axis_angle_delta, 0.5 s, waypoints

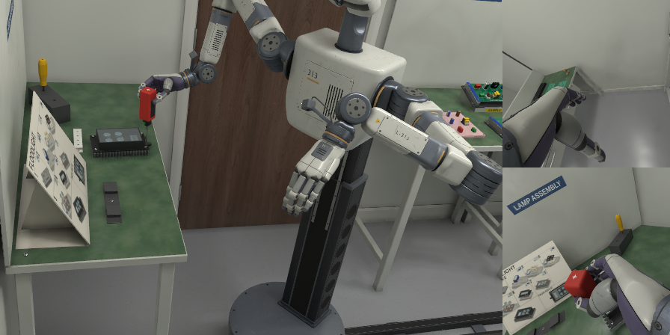R 258 -566 213, 88 22 -43, 25 -97 3, 36, tips 16 22 124, 22 73 125, 5 73 125, -12 72 122, -28 71 109. L 523 219 376, 0 0 -100, -100 0 0, 96, tips 15 12 123, 21 -106 124, 4 -106 125, -13 -107 122, -28 -104 102. Base. Camera 1523 749 1130, -70 -48 -53, -63 76 14

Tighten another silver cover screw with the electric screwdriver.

right position: 0.0 0.0 -0.6; rotation: 0.58 0.81 0.07 0.8; gripper: 2.1; thumb: -0.1 3.3 -1.1; index: -0.1 -1.9 -0.5; middle: 0.0 -0.9 -0.2; ring: 0.1 -0.5 -0.1; little: 0.0 0.0 0.0
left position: 0.1 -0.1 0.0; rotation: 0.90 0.43 0.03 0.1
base: 0.0 0.0 0.0
